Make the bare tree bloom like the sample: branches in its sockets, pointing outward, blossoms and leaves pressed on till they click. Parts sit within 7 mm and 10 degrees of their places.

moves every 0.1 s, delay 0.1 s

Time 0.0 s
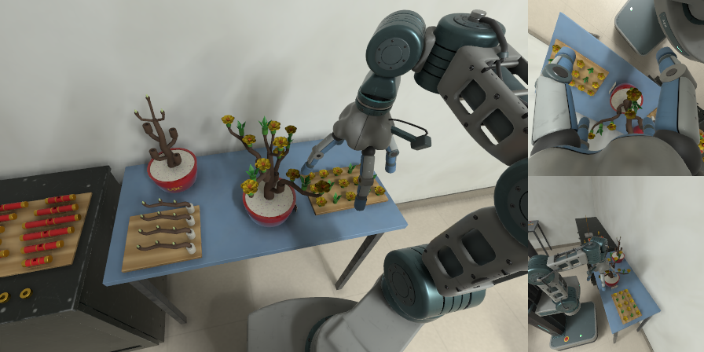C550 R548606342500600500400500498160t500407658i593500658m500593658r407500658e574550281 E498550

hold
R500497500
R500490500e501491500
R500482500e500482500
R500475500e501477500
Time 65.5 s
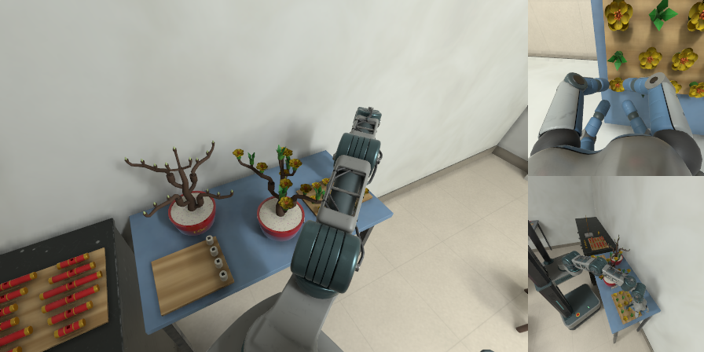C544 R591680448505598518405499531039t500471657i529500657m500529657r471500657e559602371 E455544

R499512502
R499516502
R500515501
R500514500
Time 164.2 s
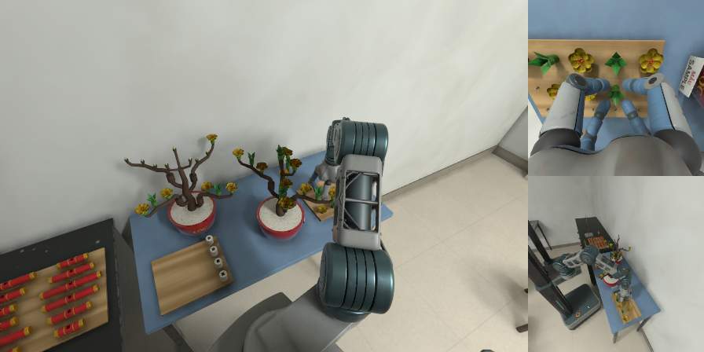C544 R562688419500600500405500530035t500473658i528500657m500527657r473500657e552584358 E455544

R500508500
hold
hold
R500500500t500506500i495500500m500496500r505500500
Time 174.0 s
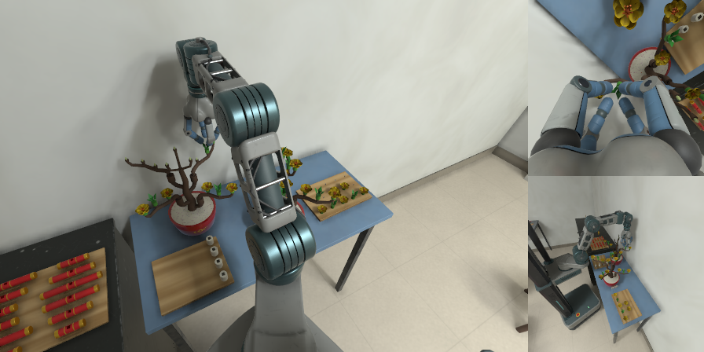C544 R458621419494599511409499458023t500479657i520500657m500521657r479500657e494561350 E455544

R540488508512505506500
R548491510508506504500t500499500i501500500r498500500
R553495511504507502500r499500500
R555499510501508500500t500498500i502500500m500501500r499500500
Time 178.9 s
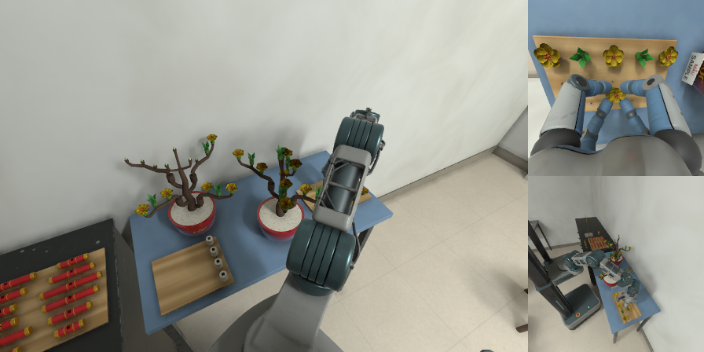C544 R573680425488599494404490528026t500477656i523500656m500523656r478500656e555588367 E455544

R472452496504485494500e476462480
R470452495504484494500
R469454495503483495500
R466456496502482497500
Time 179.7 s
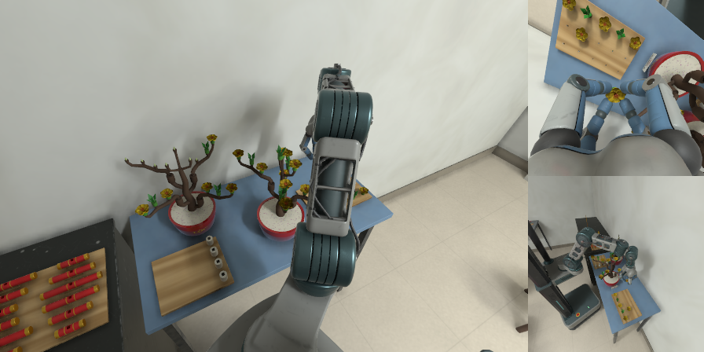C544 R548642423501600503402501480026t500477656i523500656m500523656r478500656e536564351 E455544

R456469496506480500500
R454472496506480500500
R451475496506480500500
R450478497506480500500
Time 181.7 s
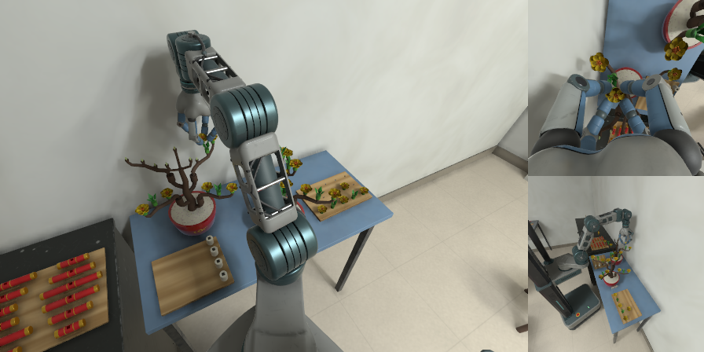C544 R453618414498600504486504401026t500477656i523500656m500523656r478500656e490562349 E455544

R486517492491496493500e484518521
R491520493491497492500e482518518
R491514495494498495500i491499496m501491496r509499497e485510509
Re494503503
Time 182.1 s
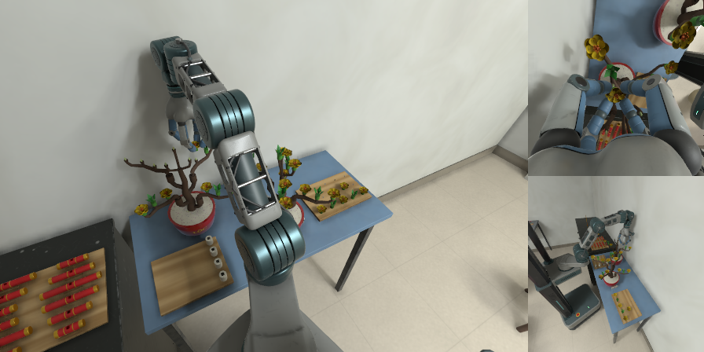C544 R447623411507599491491492401026t500477656i523500656m500523656r478500656e481568357 E455544

Ri491499496m501491496r509499496
hold
R499502500
R501505500i491499496m501491496r509499496
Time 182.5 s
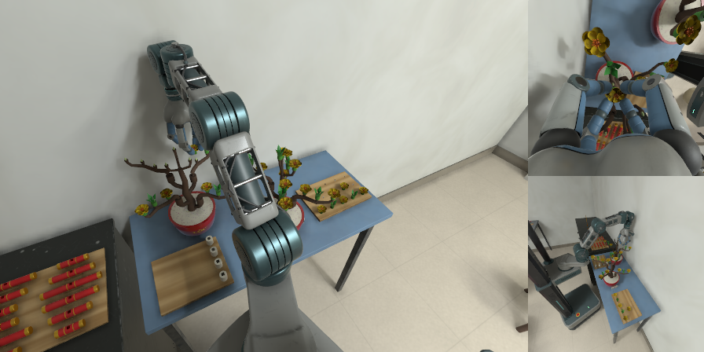C544 R447625410509599489491490401026t500477656i523500656m500523656r478500657e480569358 E455544

R503509501i491499496m501491496r509499496
R503511501i491499496m501491496r509499496
R501511500i491499496m501491496r509499496
R500510499i491499496m501491496r509499496
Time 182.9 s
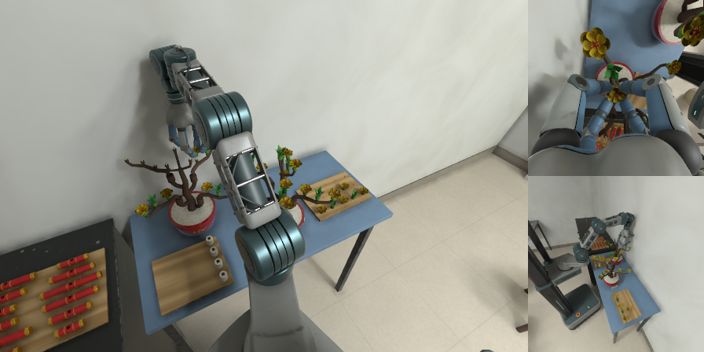C544 R447628411509599489492490401026t500477656i523500656m500523656r478500657e482570358 E455544

R500509499i491499496m501491496r509499496
R500507499i491499496m501491496r508499497
Ri491499496m501491496r508499497
Ri491499496m501491496r508499497
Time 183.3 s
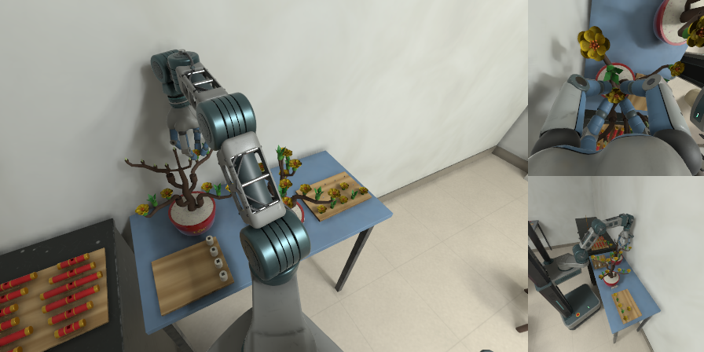C544 R447630411509599490492491401026t500477656i523500656m500522656r479500656e483570359 E455544

Ri491499497m501492497r508499497
R499505500i491499497m501492497r508499497
R499501500i491498497m501492497r507498497
R499498500i490498496m501491497r507498497
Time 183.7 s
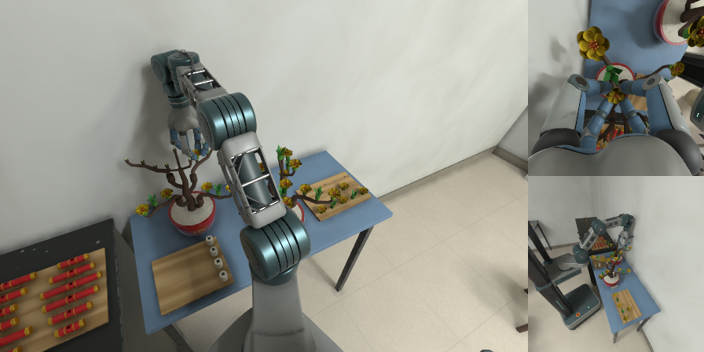C544 R447630411508599490492491401026t500477656i523500656m500522656r479500656e483570359 E455544

R498496500i490498496m501491496r508498497
R498494500i490498496m501491496r508498497
Ri490498496m501491496r508498497
Ri490498496m501491496r508498497
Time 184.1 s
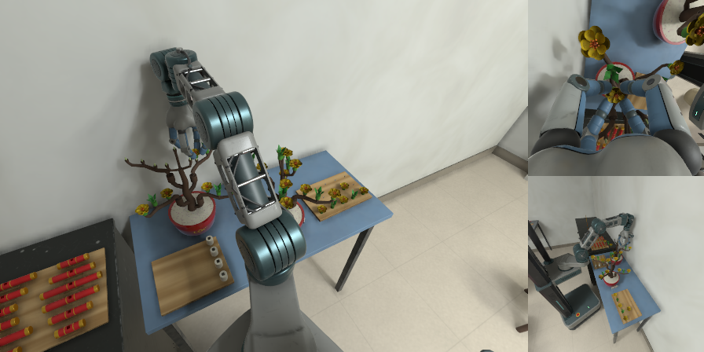C544 R447629410509599489492490401026t500477656i523500656m500522656r478500656e482569358 E455544

Ri490498496m501491496r509498496
Rt500503500i494498498m501495498r505498498
Ri494498497m501495498r505498498
R500501500t500503499i493498497m501495498r505498498
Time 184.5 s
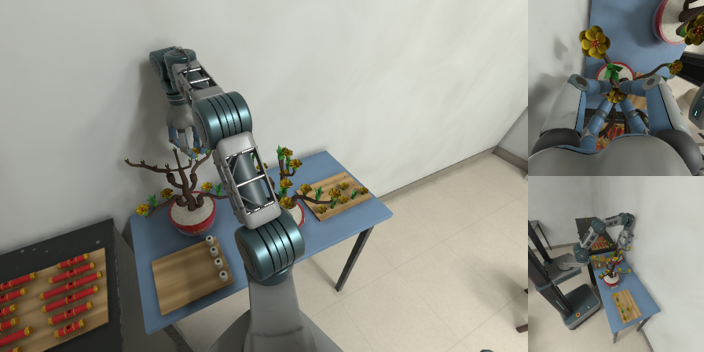C544 R447628410509599489492490401026t500477656i523500656m500522656r478500657e481569358 E455544

R500503501i493498497m501495498r505498498
R500505501i493498497m501495498r505498498
R500506500i493498497m501495498r505498498
R501506500i493498497m501495498r505498498
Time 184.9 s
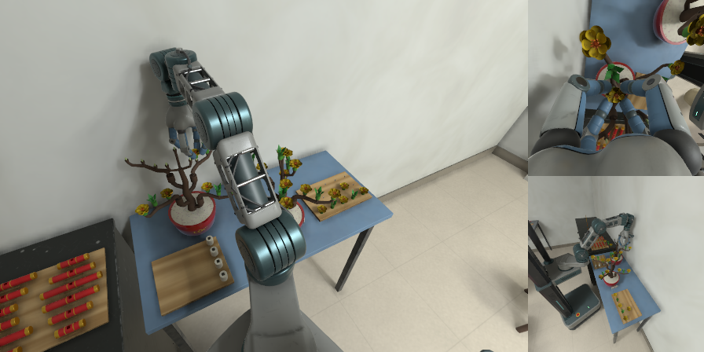C544 R447629411509599489491490401027t500477657i523500656m500523656r478500657e482570359 E455544

R501506500i493498497m501495498r505498498
Ri493498497m501495498r505498498
Ri493498497m501494498r506498498
Rt500505498i491498496m501492497r507498497
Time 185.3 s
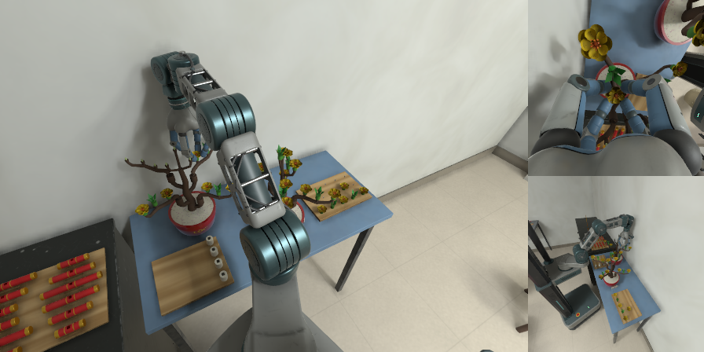C544 R447631411509599489491490401029t500476657i524500656m500524657r477500657e483571360 E455544

Rt500506498i490498496m501491496r509498496
Ri489498495m501490495r511498495
Ri489498495m501490495r510498495
R499503500t500507497i489498495m501490495r510498495
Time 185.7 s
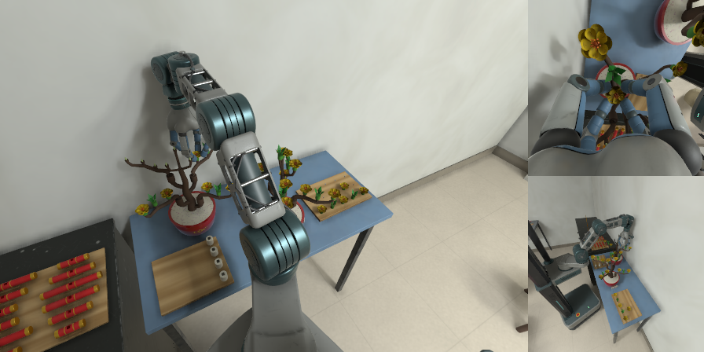C544 R447631411509599489491490401029t500476657i524500656m500524657r477500657e483571360 E455544

R499505500i489498495m501490496r510498496
R500507500i489498495m501490496r510498496
R500508500t500506498i489498496m501490496r510498496
Ri489498496m501490496r510498496
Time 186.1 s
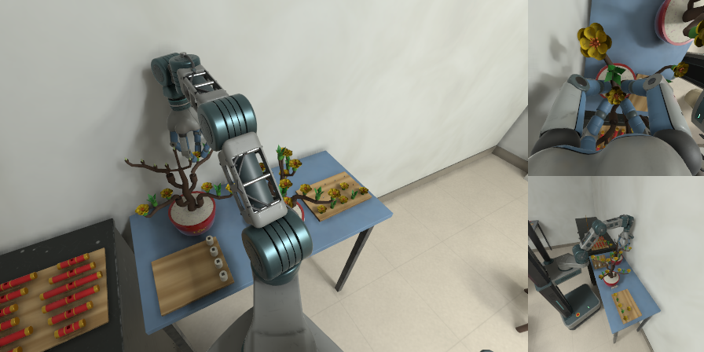C544 R447632411509599490491491401029t500476657i525500656m500524656r477500657e483572360 E455544

R499505500i489498496m501490496r510498496
R499499500i489498495m501491496r510498496
R499495500t500507497i489498496m502491496r510498496
R499495500i488498495m502490496r510498496
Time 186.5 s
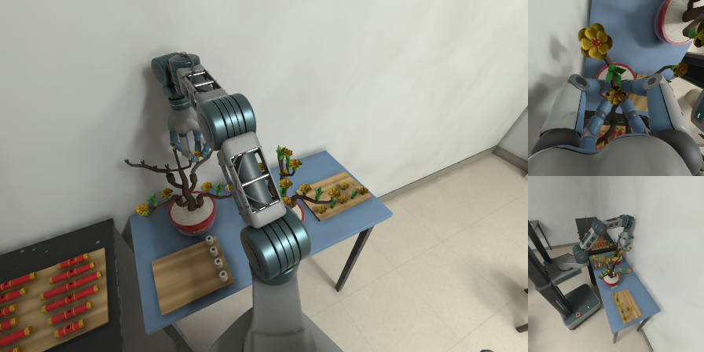C544 R447632411509599489492490401029t500476657i525500656m500524656r476500657e483571360 E455544

Ri488498495m501490496r510498496
Ri488498495m501490496r510498496
Rt500505498i492498497m501494498r506498498
R500500500i492498497m501494498r507498498
R500502500i492498497m501494497r507498497
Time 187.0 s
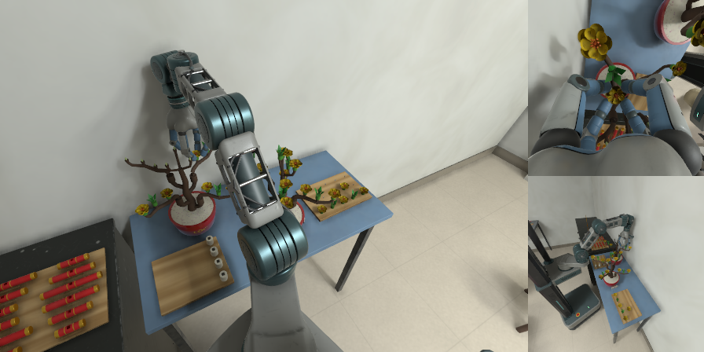C544 R447631411509599489492490401029t500476657i525500656m500524657r476500657e482570359 E455544

R500504500t500503499i494499498m501495498r505499498
Rt500501500i498500500m500499500r501500500
Rt500499500i501500500m500501500r499500500
Rt500497500i503500500m500503500r496500500
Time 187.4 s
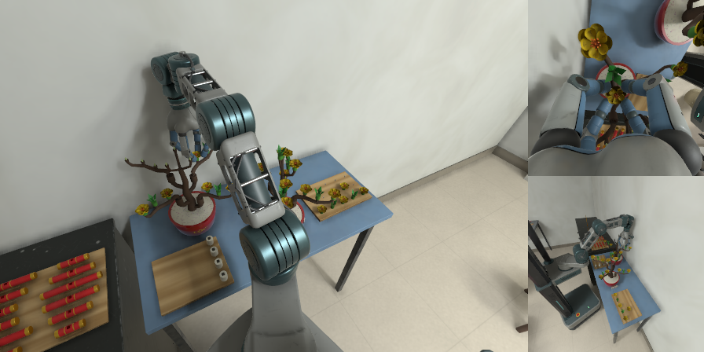C544 R447632411509599489492490401030t500475657i525500657m500525657r476500657e483571360 E455544

Rt500497500i503500500m500504500
Rm500503500
Rt500498500i501500500r497500500
Rt500498500i501500500m500501500
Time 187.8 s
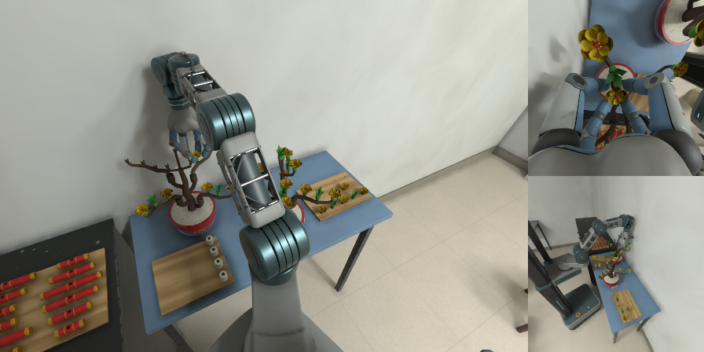C544 R447632411509599489492490401038t500472657i528500657m500529657r472500657e483571360 E455544

R500498500501500500500m500501500
R500492500502500501500i501500500
R501486500503500503500
R500483500504500505500
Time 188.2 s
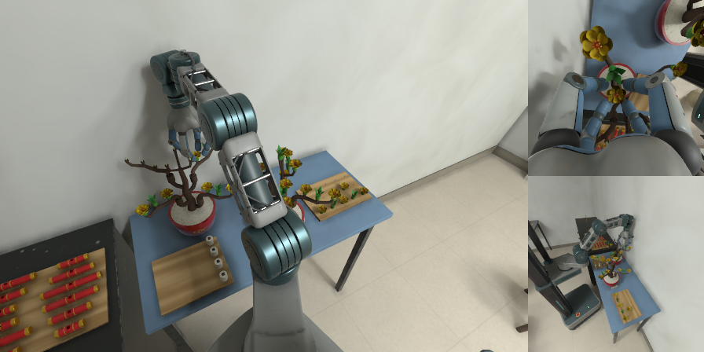C544 R447630411508599491492492401040t500470657i529500657m500530657r470500657e484571359 E455544

R500483501504500505500i501500500
R503484504504501504500
R508485507505503504500
R515486509507505506500
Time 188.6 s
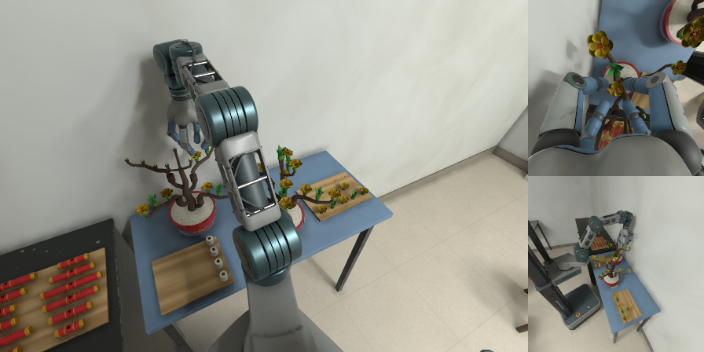C544 R448623412501600497491498400040t500470657i530500657m500530657r470500657e485565354 E455544

R520488509508506507500
R525490508511507509500
R528491509513509509500
R534491509512511509500
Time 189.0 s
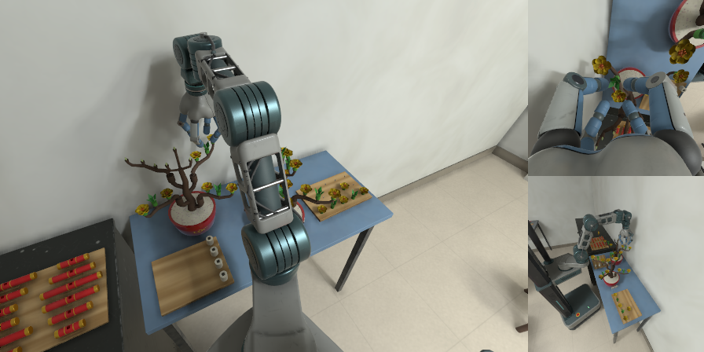C544 R456618416490599512481510402040t500470657i530500657m500530657r470500657e495559347 E455544

R536493510509511507500
R538496510505512505500
R540497509501513504500
R540499507499514504500
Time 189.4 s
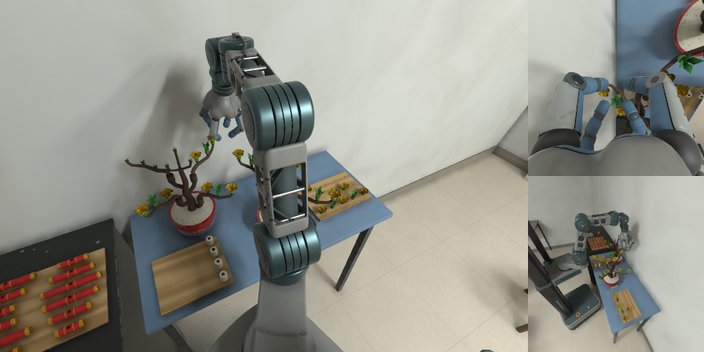C544 R472616421485596525463518409041t500470657i530500657m500530657r470500657e506555338 E455544

R539501506498513504500
R537502505497513505500
R537504504497513505500m500499500r501500500
R538506502497513505500m500500501r501500500
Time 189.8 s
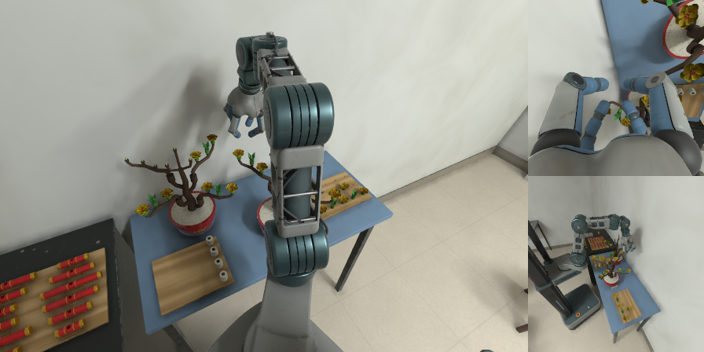C544 R488616423483595525445512417040t500470657i530500657m500530657r470500657e514555337 E455544

R539507501497514504500r500500501
R538507501495514503500r499500500
R536508500494514503500i500500501
R534508500493513502500
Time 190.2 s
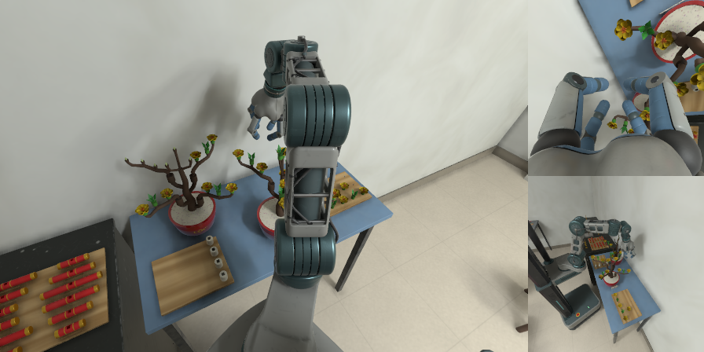C544 R504619423482596523429504430041t500470657i530500657m500530658r470500658e521555337 E455544

R534509498493513502500m500500499
R536511498494514501500
R538513497494515501500
R538515496493516500500
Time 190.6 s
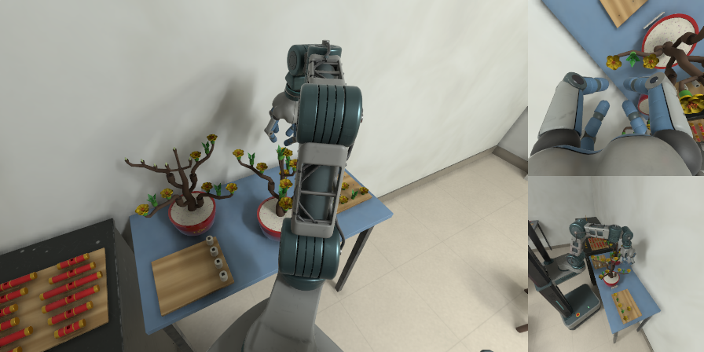C544 R519623422484597518416496445040t500470657i530500658m500530657r470500657e527556340 E455544

R537517495492516500500
R534519494492515499500
R533521494492515498500
R529522493492514498500
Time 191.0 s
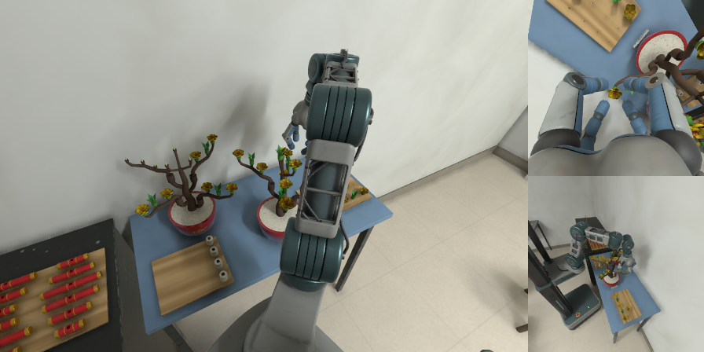C544 R534631420487599510406491467041t500470657i530500658m500530657r470500657e532558343 E455544

R526522493493514498500t500501500i497500499m500499500r502500499
R523524491493513498500i499500499m500500501r501500500
R521527490492513497500
R519530490492513497500i501500500
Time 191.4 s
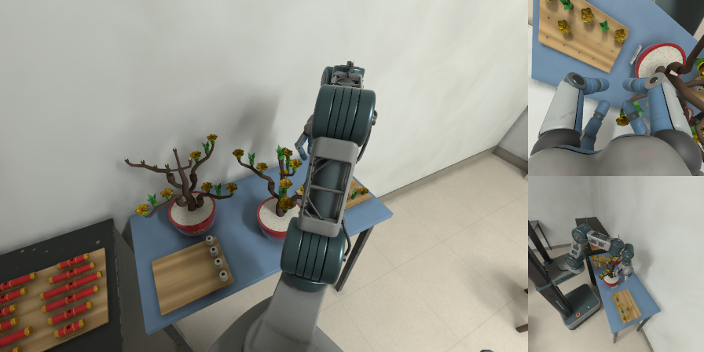C544 R545641416490600501401491487040t500471657i529500657m500530658r471500657e535560347 E455544

R516531489492513498500
R513531488493512498500t500499500
R511531488494511498500
R509532488496511498500m500500499
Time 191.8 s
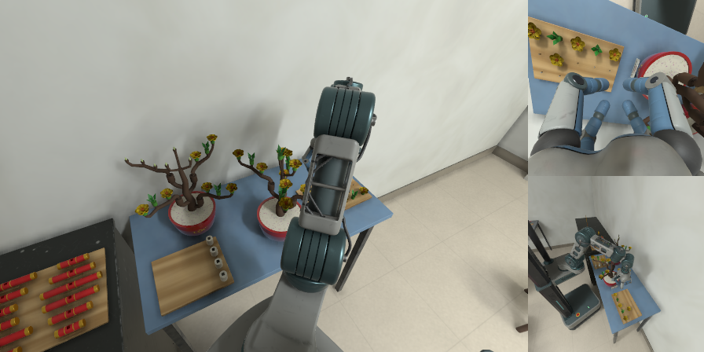C544 R552654411492599491400493506040t500471657i529500657m500530658r471500657e538564351 E455544

R510533487497512498500
R510538485498512498500
R509541484499512499500
R506538485500509499500
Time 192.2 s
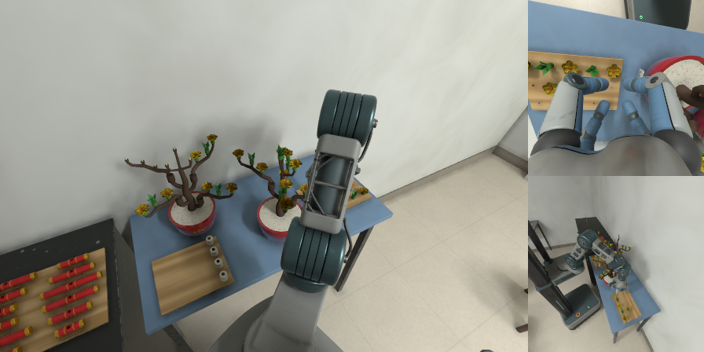C544 R556670405493599488403496524040t500470657i529500657m500530657r471500657e540566355 E455544

R503531488500506500500
R501517493
hold
hold
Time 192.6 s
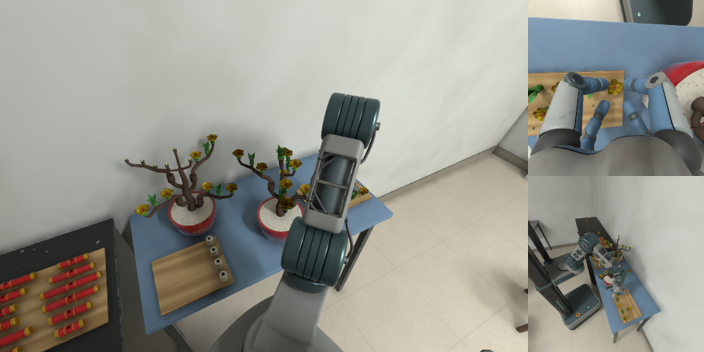C544 R557681400491599488405496531041t500470657i529500657m500530657r471500657e543569357 E455544

hold
R499506501
R498512501
R499516500
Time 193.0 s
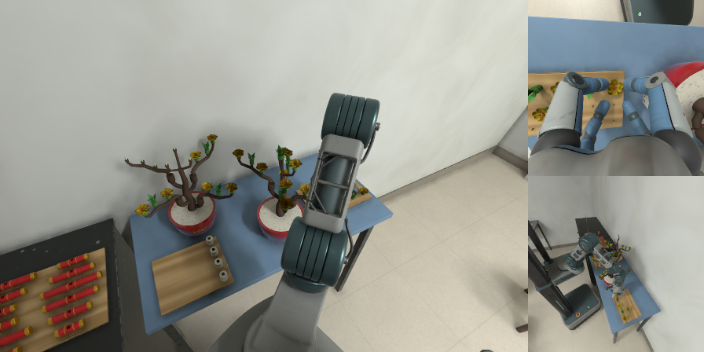C544 R557682401492599488405496531041t500470657i529500657m500530657r471500657e543569357 E455544

R500516500
R500514499
R500511500
R499507500
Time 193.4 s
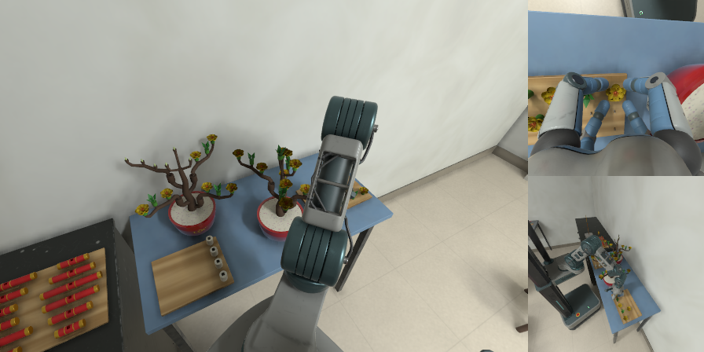C544 R557688401492599488405496531041t500470657i529500657m500530657r471500657e544573360 E455544

hold
hold
Rt500505500i496500500m500496500r505500500
hold
Rt500505500i496500500m500496500r505500500
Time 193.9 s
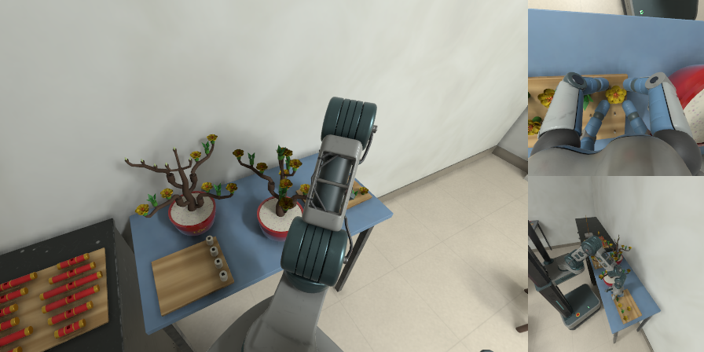C544 R557690401492599488405496531039t500471657i529500657m500529657r471500657e545573361 E455544

Rt500505500i496500500m500496500r505500500
Rt500500501i501500500m500496500r501500500
Rt500502499i497500499m500497499r504500498
Rt500505497i492500497m500493497r509500496
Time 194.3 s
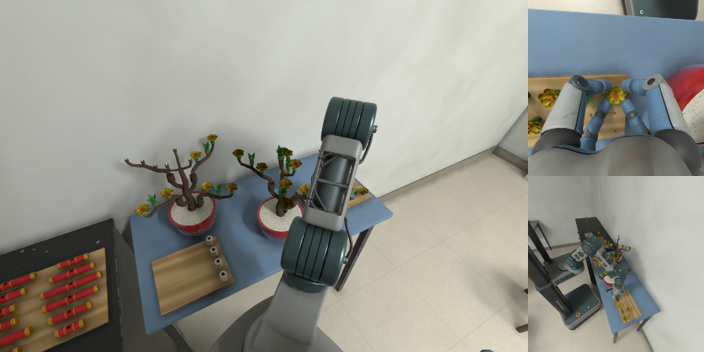C544 R557689401492599488405496531031t500475658i526500658m500526658r475500658e545573361 E455544

Rt500507496i489500495m500491495r511500495
R500499500t500505498i492500497m500493497r508500497
R500492500
R500484501i493500497
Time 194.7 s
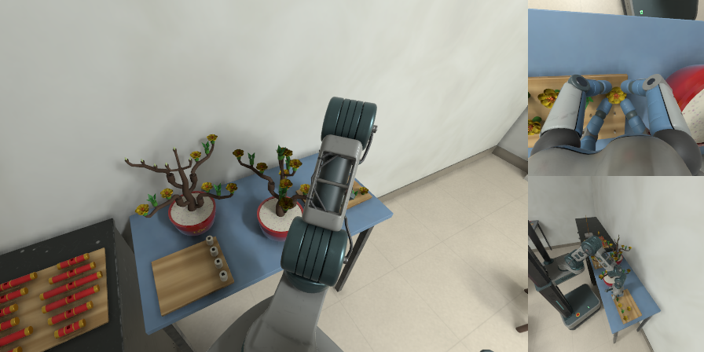C544 R557689401492599488405496531028t500477657i524500657m500524657r477500657e545573361 E455544

R500475505501502499500r508500497
R498468511500504499500i493500497m500493497
R493460516500506500500
R489454519500508500500t500505498i491500497m500492497r509500496
